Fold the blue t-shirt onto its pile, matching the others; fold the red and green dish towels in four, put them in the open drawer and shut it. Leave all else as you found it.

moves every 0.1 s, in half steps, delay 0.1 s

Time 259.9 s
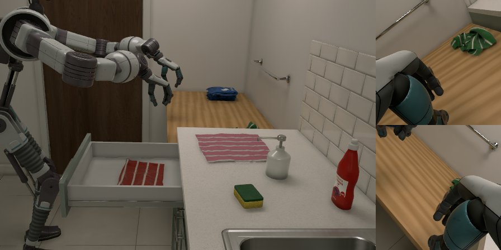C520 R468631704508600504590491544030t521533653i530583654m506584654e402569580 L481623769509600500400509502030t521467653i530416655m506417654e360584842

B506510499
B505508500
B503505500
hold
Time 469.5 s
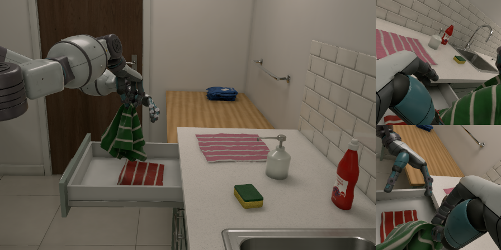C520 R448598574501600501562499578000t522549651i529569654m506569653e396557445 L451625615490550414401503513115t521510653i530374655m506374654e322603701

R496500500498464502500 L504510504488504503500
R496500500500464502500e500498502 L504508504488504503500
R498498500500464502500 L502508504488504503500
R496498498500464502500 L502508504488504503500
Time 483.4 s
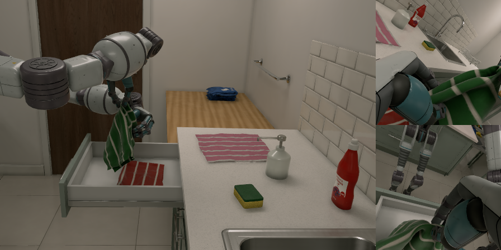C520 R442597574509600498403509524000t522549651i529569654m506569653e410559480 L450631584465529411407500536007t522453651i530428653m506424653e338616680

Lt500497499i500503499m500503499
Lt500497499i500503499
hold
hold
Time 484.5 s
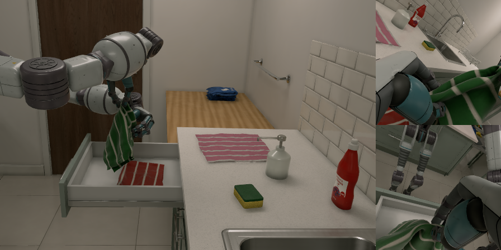C520 R442597574509600498403509524000t522549651i529569654m506569653e410559480 L450631584465529411407500536003t522451651i530430653m506428653e338616680

R500502498504516502500 L513490507514512493500
R502502496506520500500 L517486509517516491500
R502502496506520500500 L515490509517516491500
R500500498506520500500 L515486509517516491500
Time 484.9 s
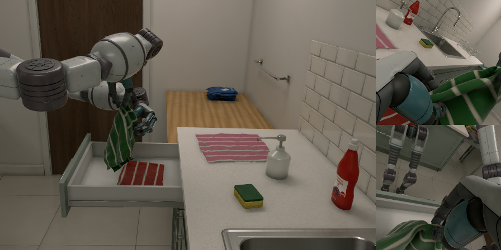C520 R442597574508600500407508535000t522549651i529569654m506569653e409560477 L452630586460539417410501544003t522452651i530430653m506428653e343612679

R500502498506520500500 L513488509517514491500
R500502498506520502500 L515486511517514491500
R500502498506518502500 L515488509517516491500m500501500
R500502496508518497500 L516486505517516489500
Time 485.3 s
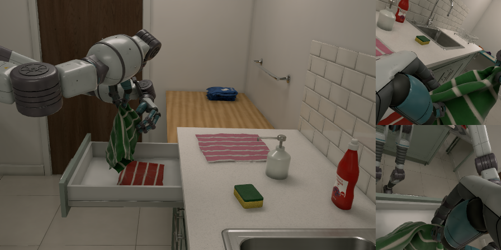C520 R442598574508600502413506549000t522549651i529569654m506569653e408562472 L455628589454552428416501554003t522452651i530430653m506428653e350605677

R500504496510518495500 L518486499517516489500
R498506496510518495500 L518486499517514487500t500497499
R498504496510518493500e486502463 L518484497515514487500m500501500
R500504496510516493500 L518486499515516487500
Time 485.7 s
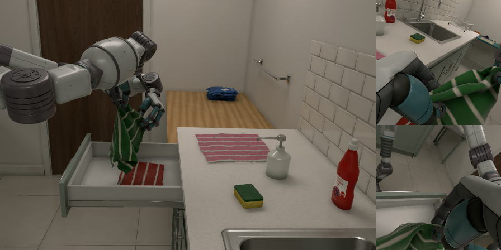C520 R442599573512599507420505560000t522549651i529569654m506569653e405564465 L458625590452564440422501563002t522451651i530430653m506428653e357597673

R500504496510516493500 L518484499515516487500
R498508494510518495500 L518488497517514487500i500503500
R498504494510518495500 L518486497517514487500
R498504496510518493500 L518482493515516483500e527460480
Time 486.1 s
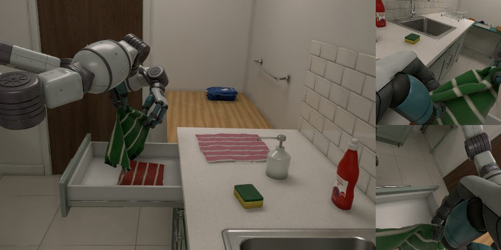C520 R442600573517598512429504570000t522549651i529569654m506569653e402565457 L462623590452574453430500571002t522452651i530430653m506428653e364590668

R496508498509518491500 L515484489515518481500t500496500i500504499m500502500e525464480
R496510496509518489500 L515484487515518481500e523468480
R496508496509518489500 L515486485515518481500t500495499
R498508494509520489500 L515484487515518481500t500494498i500505498m500503499
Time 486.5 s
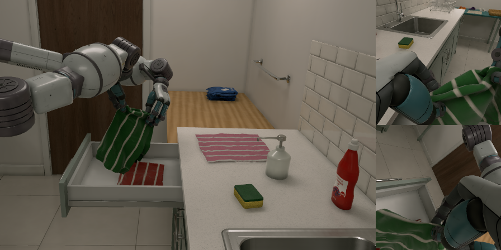C520 R441601572525596515440504580000t522549651i529569654m506569653e398567450 L466620588458584467440501580002t522452652i530430654m506429654e369583664

R496508496509520489500 L515482485513516481500
R496510496509520489500 L515486485513516481500
R496508498509518489500 L513486485513518479500
R496508498507516491500 L509486483513516479500
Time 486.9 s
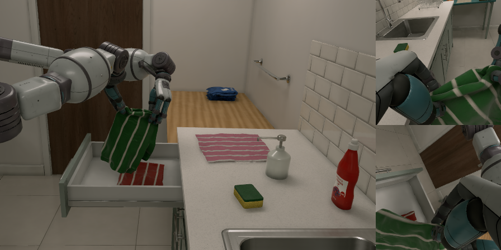C520 R441603572535592516453502588000t522549651i529569654m506569653e393569442 L470617586467592481450501587001t522451651i530430654m506430653e373578659

R496510498505516492500 L505488482511514481500
R496510498503516490500e487496479 L505490482507514482500
R496510498503516490500e487494479 L505488480507514480500
R496510498505516490500 L503490482507514480500
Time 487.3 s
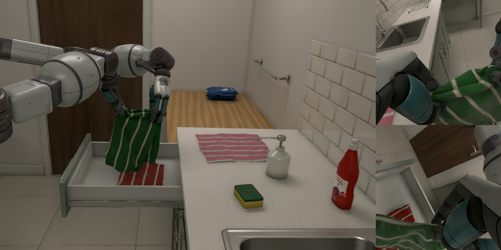C520 R441605571543589515464502593000t522549651i529569654m506569653e390569437 L472615582479597490461501592001t522451651i530430654m506430653e375575657

R496512498505516490500 L503490482507514480500
R496512496503516490500 L503492482507514482500
R498510498503516490500 L503490480507514482500
R496510498503516490500 L503490480507512482500e502486502
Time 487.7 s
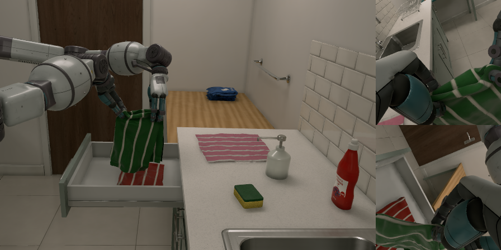C520 R440607571551585512476501597000t522549651i529569654m506569653e387570434 L473613579493600497471501596001t522451651i530430654m506430653e375574657

R496510500503514492500 L503492482507512482500
R498504500504510494500 L503492492505508488500
R498502500
hold
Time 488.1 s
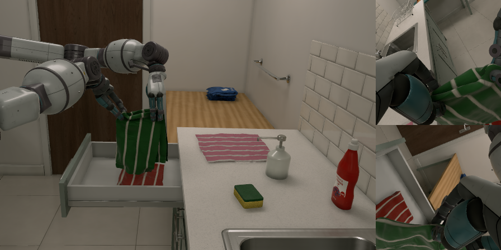C520 R440608570557582509485500599000t522549651i529569654m506569653e386572432 L474611576504600501478499597001t522451651i530430654m506430653e375571658

R500500500 L500500500
hold
L500500500
hold
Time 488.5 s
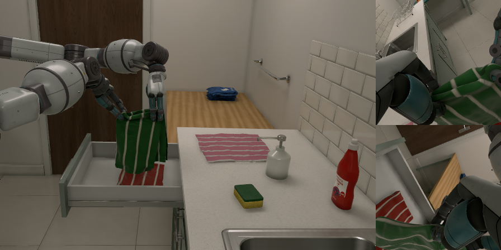C520 R440608570557582509484500599000t522549651i529569654m506569653e385572432 L474612576503600501477500597001t522451651i530430654m506430653e375571658

hold
hold
hold
hold
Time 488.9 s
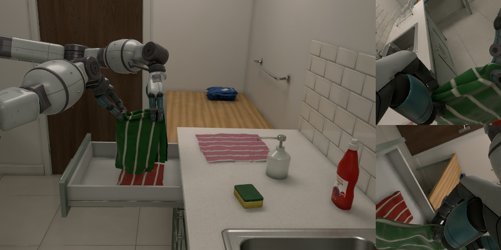C520 R440608570557582509484500599000t522549651i529569654m506569653e385572432 L474612576503600501477500597001t522451651i530430654m506430653e375571658

hold
hold
hold
hold
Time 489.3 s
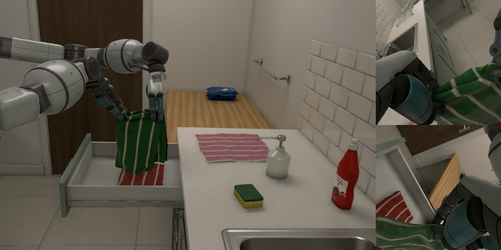C520 R440608570557582509484500599000t522549651i529569654m506569653e385572432 L474612576503600501477500597001t522451651i530430654m506430653e375571658

hold
hold
hold
hold
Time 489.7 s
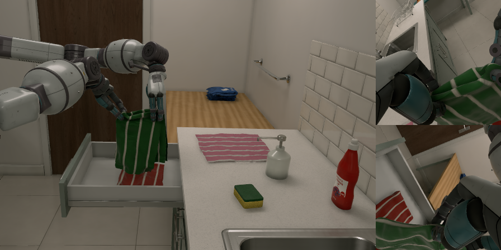C520 R440608570557582509484500599000t522549651i529569654m506569653e385572432 L474612576503600501477500597001t522451651i530430654m506430653e375571658

hold
hold
hold
hold
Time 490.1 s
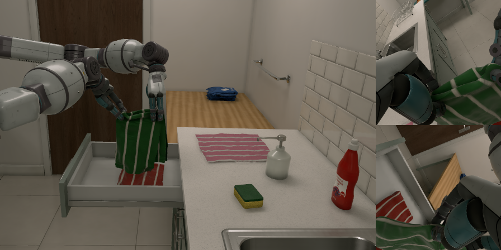C520 R440608570557582509484500599000t522549651i529569654m506569653e385572432 L474612576503600501477500597001t522451651i530430654m506430653e375571658

hold
R496480500 L496480500
R492458501 L492458501
R490446501 L490446501
R488450501 L488450499
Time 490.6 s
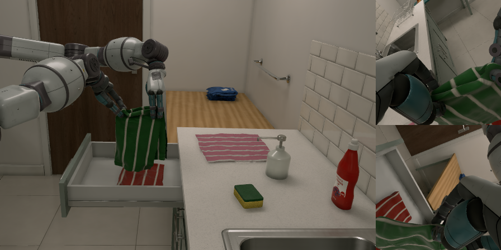C520 R440604570557582509484500599000t522549651i529569654m506569653e386571432 L474607576504600501477500597001t522451651i530430654m506430653e375570658

R490452499 L490452499
R494450500 L494450498e502472506
R494450500e506472502 L492452499e502470506
R492454501 L492454499
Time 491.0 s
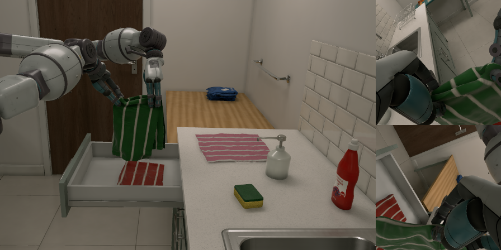C520 R438593570557582509484500599000t522549651i529569654m506569653e387566432 L471597576504600501477500597001t522451651i530430654m506430653e375565660

R494468500 L494468500
R496490500
hold
hold
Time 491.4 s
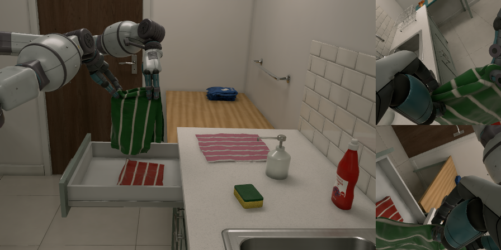C520 R436587570557582509484500599000t522549651i529569654m506569653e388563433 L470590576503600501477500597001t522451651i530430654m506430653e375561660

hold
hold
L498498500
hold
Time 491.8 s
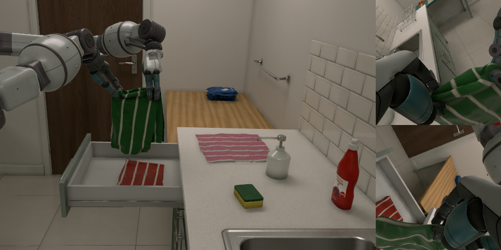C520 R437587570557582509484500599000t522549651i529569654m506569653e388563433 L470590576503600501477500597001t522451651i530430654m506430653e376561660

L500498500
hold
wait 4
B500501500
B501502500
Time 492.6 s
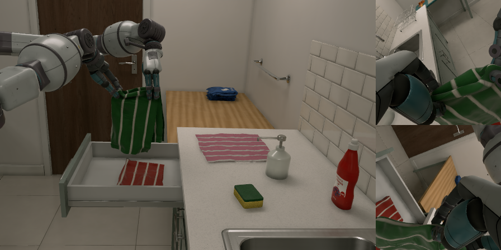C520 R436587570557582509484500599000t522549651i529569654m506569653e388563433 L470590576503600501477500597001t522451651i530430654m506430653e375561660

R500500500 B501504500
B502507500
B503510500
B503512500
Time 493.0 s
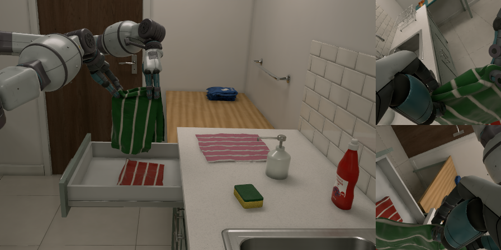C520 R437587572557582509484500599000t522549651i529569654m506569653e388563434 L470590577503600501477499597001t522451651i530430654m506430653e376561662

B504514500
B505516500
L500500500 B505518500
B506521500
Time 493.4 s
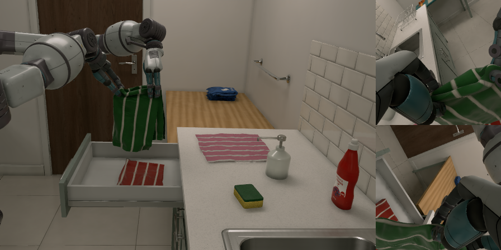C520 R437587578557582509484500599000t522549651i529569654m506569653e388563440 L470590583503600501477500597001t522451651i530430654m506430653e376561668

B506523500
B507525500
B507526500
B508528500
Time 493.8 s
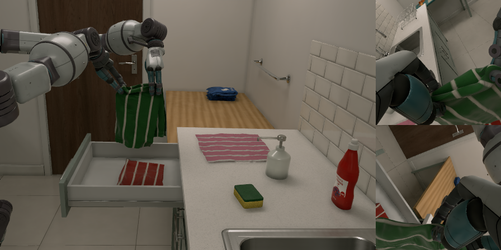C520 R437587588557582509484500599000t522549651i529569654m506569653e388563450 L471590593503600501477500597001t522451651i530430654m506430653e376561678

B509530500
B509532500
B509533500
B510534500
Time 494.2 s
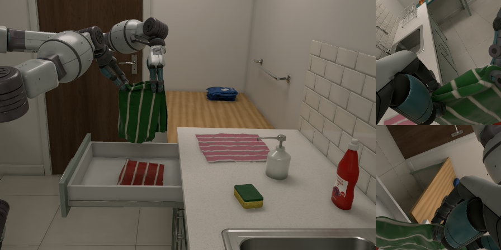C520 R438587601557582509484500599000t522549651i529569654m506569653e389563463 L471590606503600501477499597001t522451651i530430654m506430653e377561691

B510535500
B511537500
B511538500
B511539500
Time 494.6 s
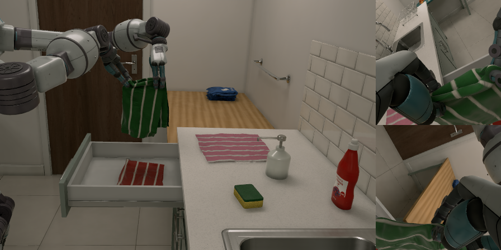C520 R438587617557582509484500599000t522549651i529569654m506569653e390563479 L472590622503600501477500597001t522451651i530430654m506430653e377561707

B511540501
B511540501
B511540500
B512541500
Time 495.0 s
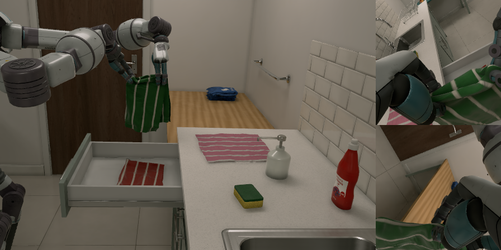C520 R439587635557582509484500599000t522549651i529569654m506569653e390563497 L473590640503600501477500597001t522451651i530430654m506430653e378561725

B512541500
B512541500
B512541500
B512541500
